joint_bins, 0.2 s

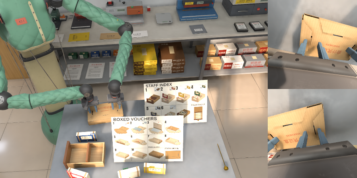R joints 50 16 -81 90 -129 84 97, 678 122 64, 2 4 -100, -42 -90 -5, 36. L joints 48 45 -72 93 -117 77 19, 747 271 64, -2 -5 -100, -43 -90 6, 36. Torso joints 911. Base. Camera 1770 -182 1372, -60 36 -72, 56 83 -5

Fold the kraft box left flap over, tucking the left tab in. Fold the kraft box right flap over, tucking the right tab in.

128 128 128 128 128 128 128 82 128 128 128 128 128 128 128 84 128 128 128 128
